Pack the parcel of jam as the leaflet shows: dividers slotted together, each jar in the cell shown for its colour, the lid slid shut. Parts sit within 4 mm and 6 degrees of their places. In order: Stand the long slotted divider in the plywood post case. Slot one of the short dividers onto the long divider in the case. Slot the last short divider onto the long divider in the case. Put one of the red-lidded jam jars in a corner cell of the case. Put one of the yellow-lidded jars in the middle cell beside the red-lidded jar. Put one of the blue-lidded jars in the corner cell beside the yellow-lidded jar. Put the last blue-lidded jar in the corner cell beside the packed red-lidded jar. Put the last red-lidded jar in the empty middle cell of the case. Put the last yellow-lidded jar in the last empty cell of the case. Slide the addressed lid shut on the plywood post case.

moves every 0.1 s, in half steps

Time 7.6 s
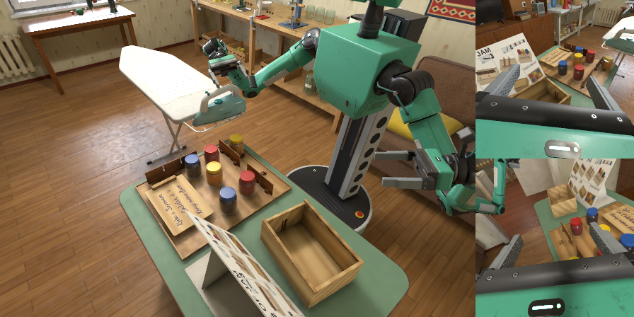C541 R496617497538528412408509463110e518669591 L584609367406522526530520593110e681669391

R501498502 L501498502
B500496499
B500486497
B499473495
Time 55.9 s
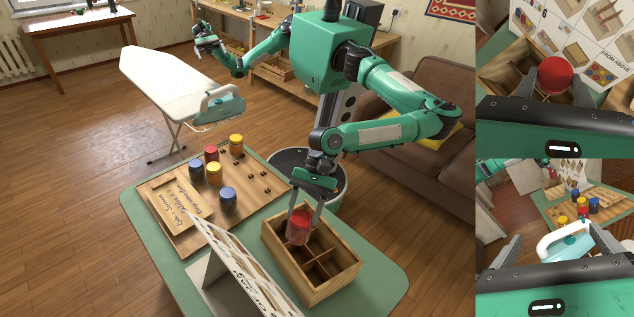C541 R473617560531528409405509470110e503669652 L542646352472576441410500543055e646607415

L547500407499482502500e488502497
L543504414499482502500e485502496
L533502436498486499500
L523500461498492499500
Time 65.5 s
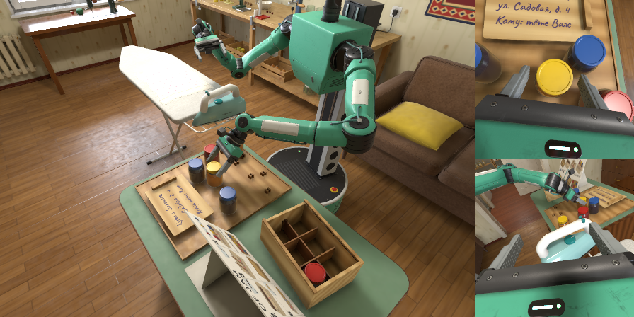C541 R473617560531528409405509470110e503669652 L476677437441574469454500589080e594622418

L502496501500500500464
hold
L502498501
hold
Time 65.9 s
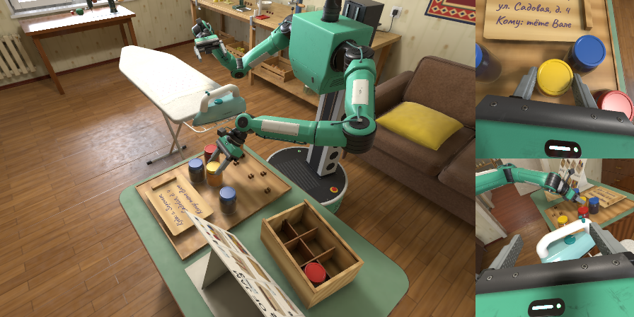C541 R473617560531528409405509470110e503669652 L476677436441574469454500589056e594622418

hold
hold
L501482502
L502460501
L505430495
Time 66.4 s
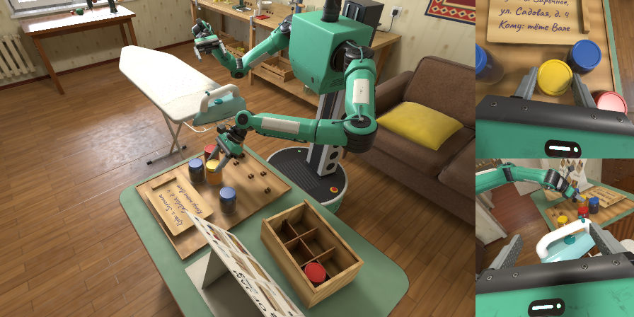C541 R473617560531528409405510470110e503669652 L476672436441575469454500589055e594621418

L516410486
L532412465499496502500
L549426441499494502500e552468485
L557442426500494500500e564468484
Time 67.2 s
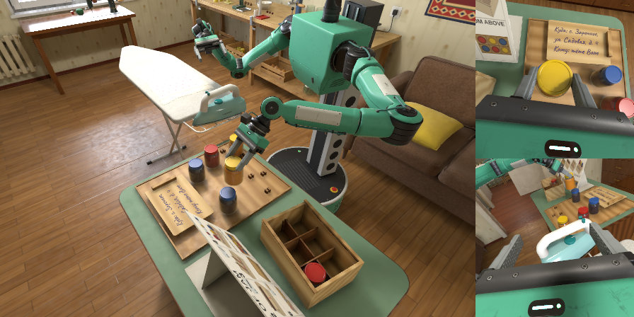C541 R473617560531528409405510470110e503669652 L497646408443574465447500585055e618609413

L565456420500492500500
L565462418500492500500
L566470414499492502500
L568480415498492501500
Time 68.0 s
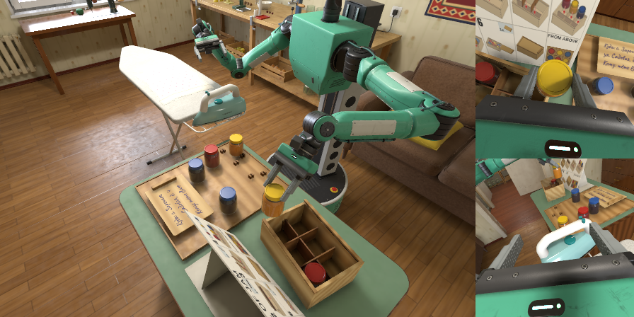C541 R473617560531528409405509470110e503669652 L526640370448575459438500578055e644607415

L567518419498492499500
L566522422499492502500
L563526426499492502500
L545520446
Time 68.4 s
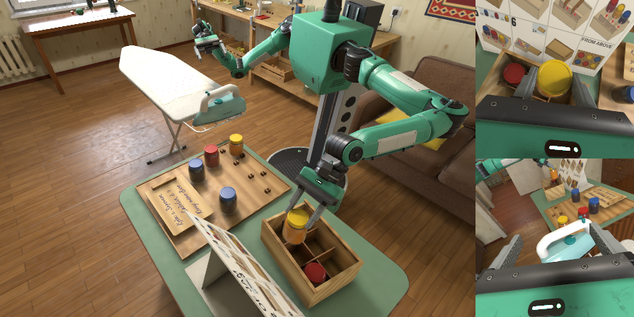C541 R473617560531528409405509470110e503669652 L538645355449574456434499575055e651607417

L530512466498496499500
L514502487
hold
hold
L501496502
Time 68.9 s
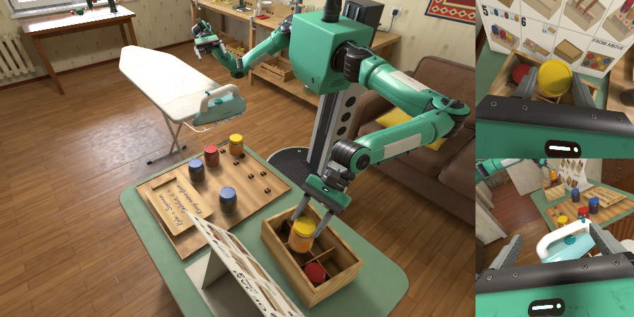C541 R473617560531528409405510470110e503670652 L542648350450574455433500574055e652607417

hold
L499506502
L499516502500502500500
L499532502
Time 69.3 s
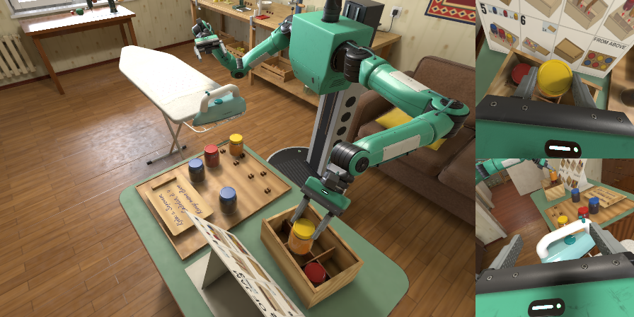C541 R473617560531528409405510470110e503670652 L541650349450574455433500574055e652607417

L501542504
L501548504
L501550504
L501550502
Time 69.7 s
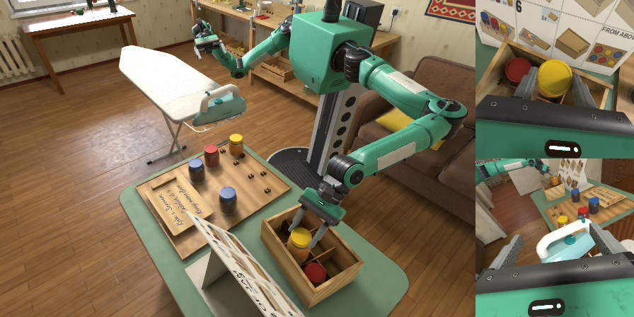C541 R473617560531528409405509470110e503669652 L541661349450574456433500575055e651608417

L503548503
L503546503
L503540503e485502494
L501530504e487502494
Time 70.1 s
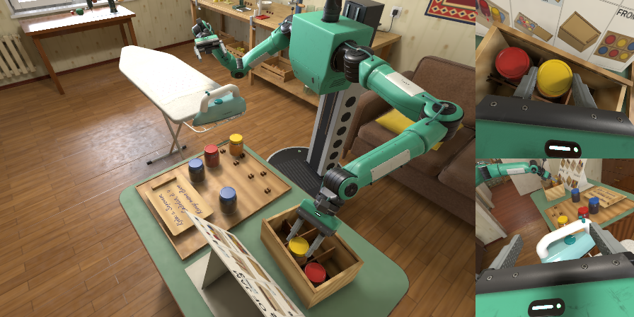C541 R473617560531528409405510470110e503669652 L541673349450574456433500575055e649609416

L501520504e487504494
L501516504e489504495
L501510502
L501504502
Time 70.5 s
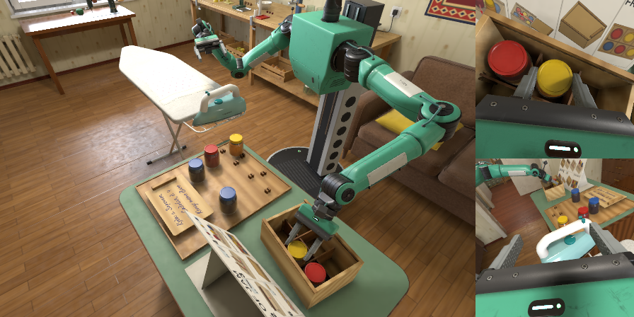C541 R473617560531528409405509470110e503669652 L541677349450574456433500575055e648609416

L503502503
hold
hold
L503504503501500498510
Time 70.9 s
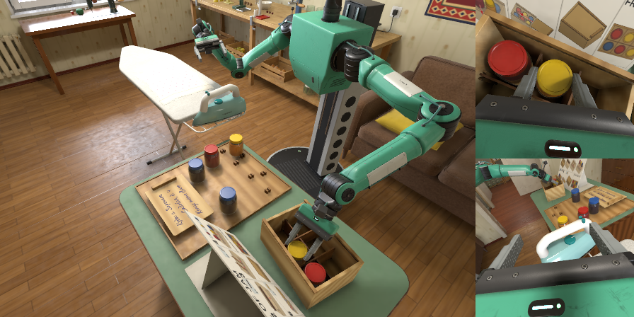C541 R473617560531528409405509470110e503669652 L541677350450574455433500575056e648609416

L503504503501500498506
hold
L501496502
hold
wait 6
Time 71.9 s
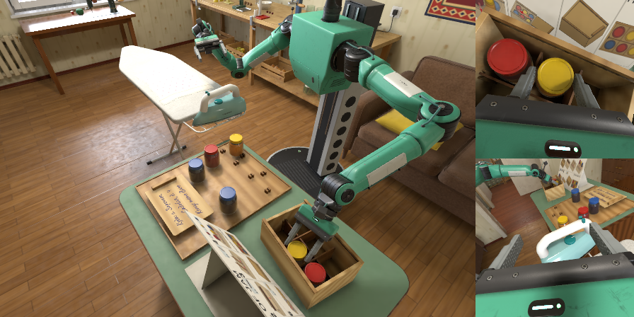C541 R473617560531528409405509470110e503669652 L541678350450575456433500575061e648609416

L501482504
L499464504
L496440507
L489428518500502500504
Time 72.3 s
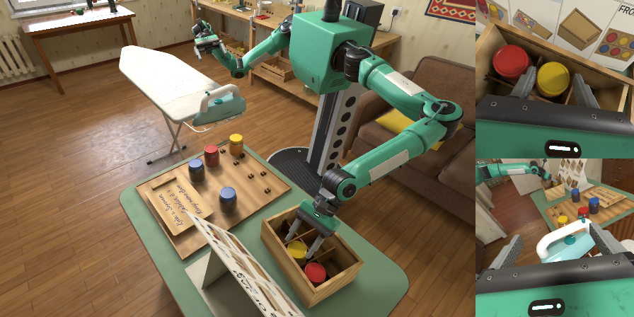C541 R473617560531528409405509470110e503669652 L541671350450575456433500575061e649608416

L476436537500508500500
L458456557500514500503
L446474572500518500500
L437484581500518500504
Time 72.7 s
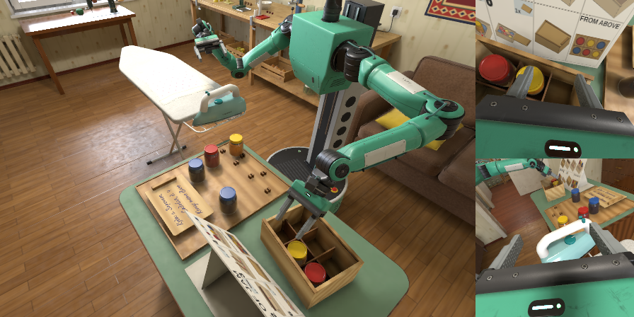C541 R473617560531528409405510470110e503669652 L532661361446575460441500580068e648608416

L436490584500520500500
L436492586500520500504
L438496587500520500500
L438502587500520500503
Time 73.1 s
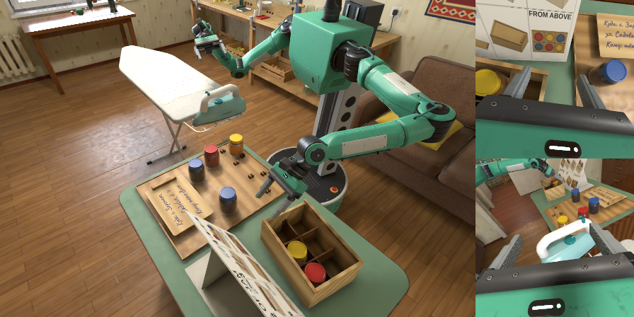C541 R473617560531528409405510470110e503669652 L518660379442575469453500588076e642609414

L436506586500520500500e453504492
L438510585501520498500e448500492
L439514583501520498500e448506494
L445518576500518500503
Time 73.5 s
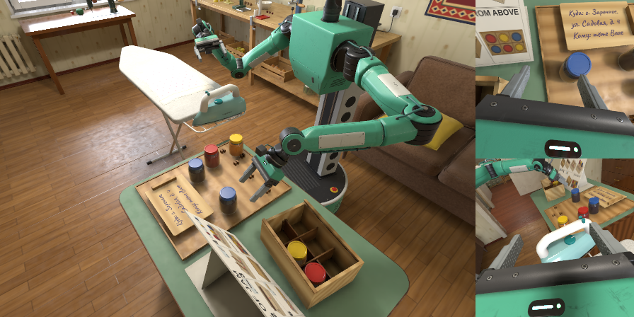C541 R473617560531528409405509470110e503669652 L504663397438575478467501594079e631610413

L460514556502512501500
L476506537502508501500
L490502520
hold
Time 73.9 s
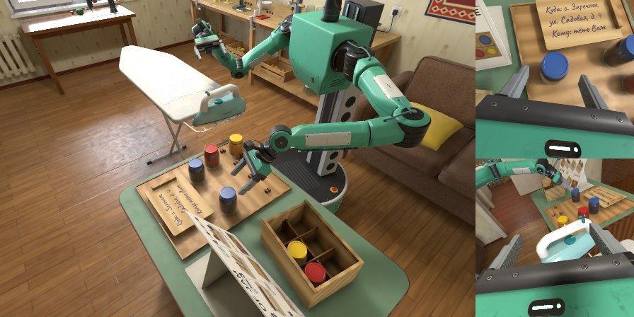C541 R473617560531528409405509470110e503669652 L498665406437576483473500596082e625612413

hold
hold
L496506501
L490516499
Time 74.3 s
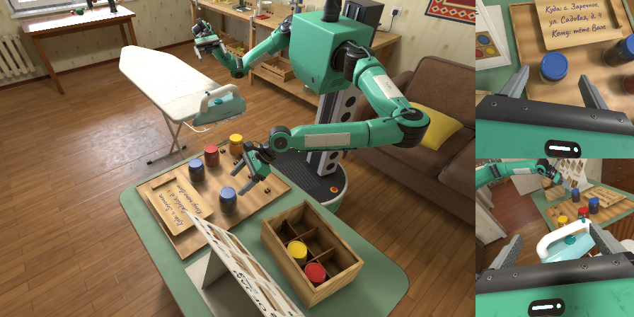C541 R473617560531528409405509470110e503669652 L497667406437576483473500596082e625612413

L482528497
L478532498
L480532497
L484528498
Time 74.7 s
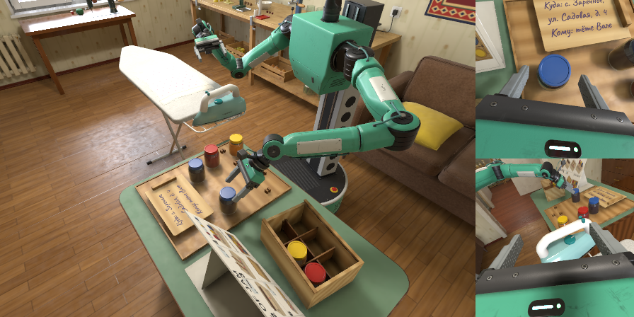C541 R473617560531528409405510470110e503669652 L493674405437576483473500596082e620615413

L486520498
L490514499
L496508501
hold
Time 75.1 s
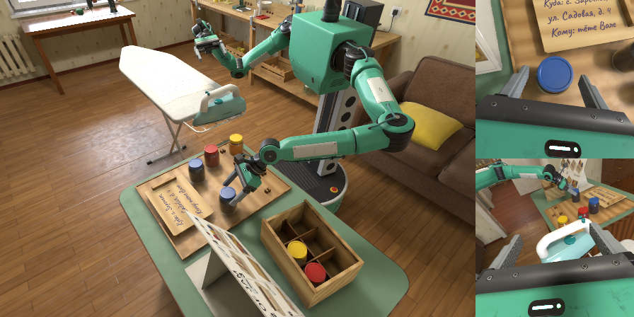C541 R473617560531528409405510470110e503669652 L491677404437576483473500596082e617616413

hold
L502496501498500499462
hold
hold
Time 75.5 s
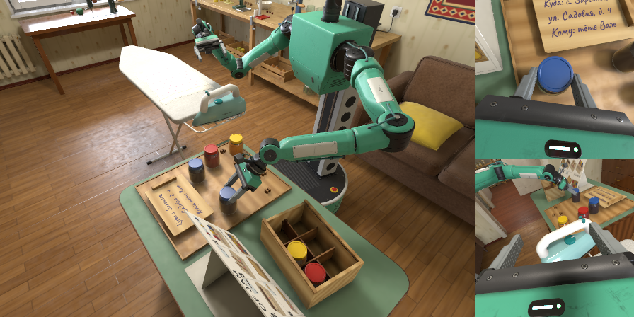C541 R473617560531528409405509470110e503669652 L491677404437576482473500596055e617616413

hold
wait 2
L501482502
L502462501
L505432497499502502500
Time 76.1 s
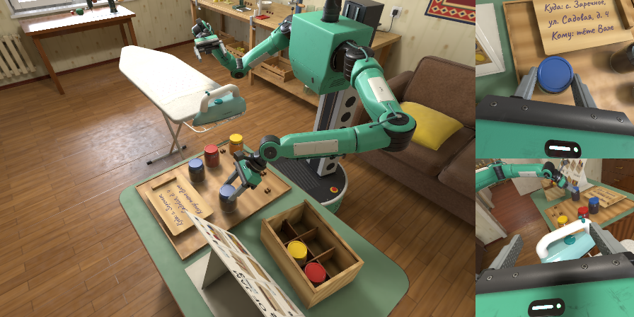C541 R473617560531528409405510470110e503669652 L491672404437576482473500596055e617616413

L514414493499506502500
L531412477499512502500
L550424460499520502500
L564438447500524500500
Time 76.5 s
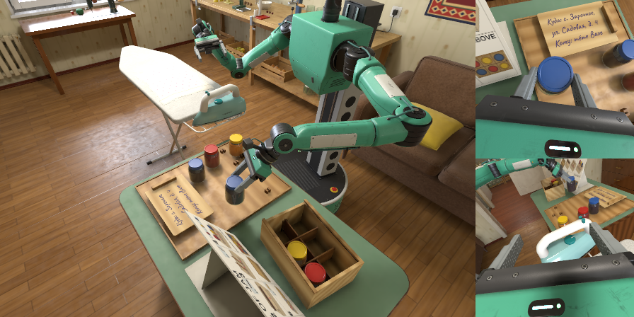C541 R473617560531528409405509470110e503669652 L499656397435576490484500599055e626611413

L572448440500526500500
L574456439499528502500
L577464438498530501500
L577472436498530501500
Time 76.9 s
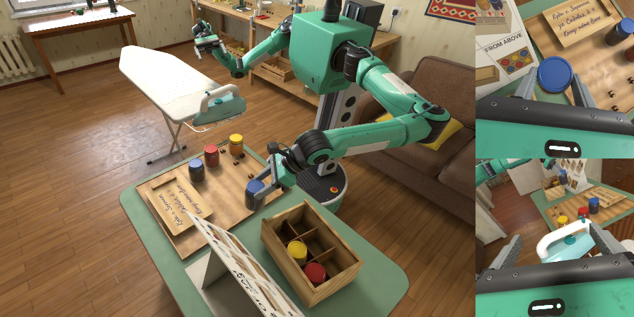C541 R473617560531528409405509470110e503669652 L515648384435576504506500600055e637609414

L577480436500530500500
L577490438500528500500
L573498443498528499500
L557502457498522499500
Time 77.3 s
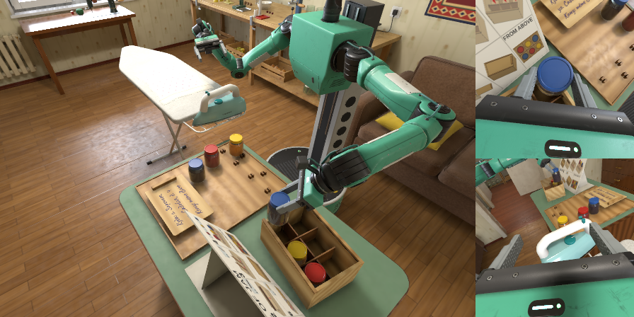C541 R473617560531528409405509470110e503669652 L531647370437576518527500596055e641608414

L536502472499514502500e493496496
L517500490
hold
hold
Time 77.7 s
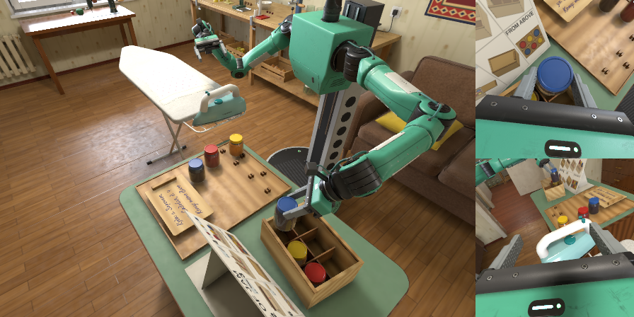C541 R473617560531528409405510470110e503669652 L534648368437575521531500595055e641608414

hold
L499506504
L499518504498500499500
L499532504
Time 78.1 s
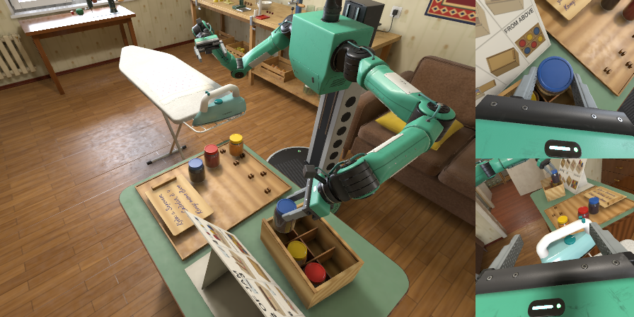C541 R473617560531528409405510470110e503669652 L533650368437575520531500595055e641608414

L501544504
L501548502
L501550502
L501550502
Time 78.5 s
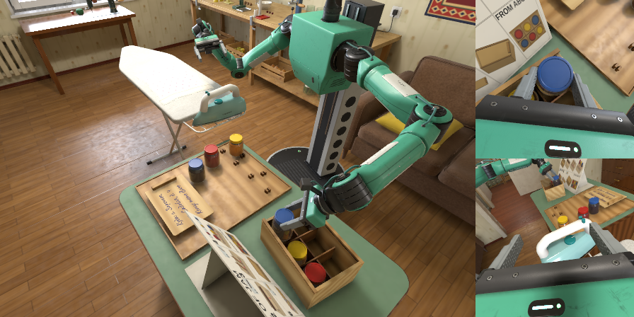C541 R473617560531528409405509470110e503669652 L533663368438575520531500595055e641610414

L501550504
L503546505
L503540503
L501530502
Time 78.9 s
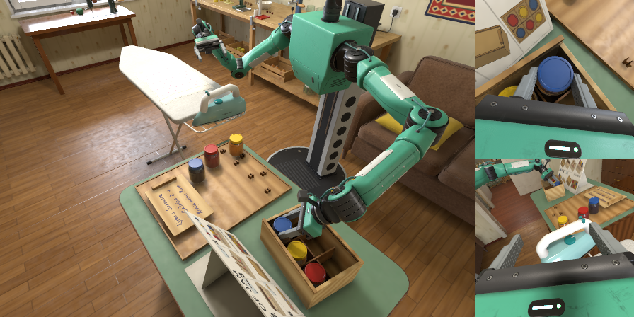C541 R473617560531528409405509470110e503669652 L533674368438575520531500595055e639612414

L501522502
L501516502
L501512502
L501504502
